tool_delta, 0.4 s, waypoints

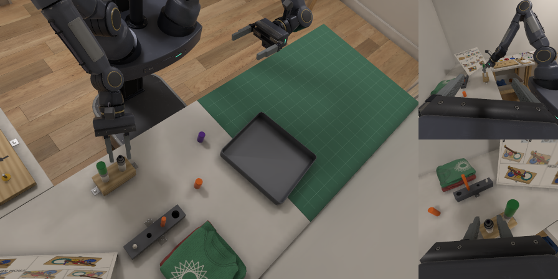R -115 815 368, 20 68 -71, -96 -1 -28, 38. L 239 627 693, -81 11 -58, -55 22 81, 110. Base. Camera 1726, 16 86 48, 98 -18 0

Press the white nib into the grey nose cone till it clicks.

R588490538491505508492 L500500500500500500500 B500500500
